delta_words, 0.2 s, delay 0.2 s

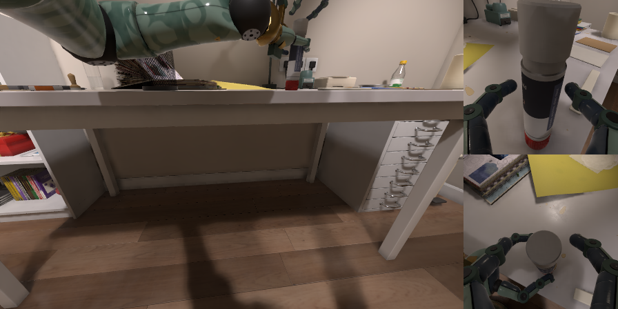R 154 -150 432, -45 60 66, 84 1 55, 46, tips 0 -29 96, 0 28 97. L 151 -81 432, 71 15 69, 70 0 -72, 38, tips 0 25 96, 0 -24 97. Head 39 23. Camera 755, 0 39 92, 100 0 0

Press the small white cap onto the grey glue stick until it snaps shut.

R right 1 up 3 away 1 tipnear 6 cw 5 tipright 3 open 1t500499500i500500500 L right 1 tipaway 0 open 1t500500500i500500500
